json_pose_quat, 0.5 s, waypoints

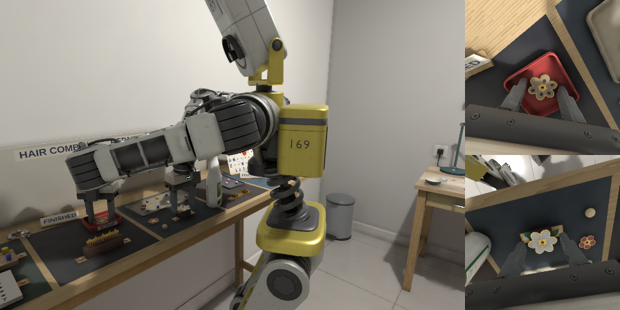R 308 -19 40, 8 -3 -100, 39 92 0, 59. L 531 105 16, 0 0 -100, -95 -32 0, 54. Base. Camera -125 729 417, 32 -92 -24, -94 -33 0
{"right": {"position": [0.308, -0.019, 0.040], "rotation": [0.043, 0.201, 0.979, -0.008], "gripper": 0.059}, "left": {"position": [0.531, 0.105, 0.016], "rotation": [0.000, 0.812, -0.584, 0.002], "gripper": 0.054}, "base": [0.000, 0.000, 0.000]}

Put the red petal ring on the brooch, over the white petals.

{"right": {"position": [0.319, -0.028, 0.069], "rotation": [0.037, 0.201, 0.979, -0.008]}, "left": {"position": [0.530, 0.104, 0.025], "rotation": [0.000, 0.805, -0.593, 0.002]}}
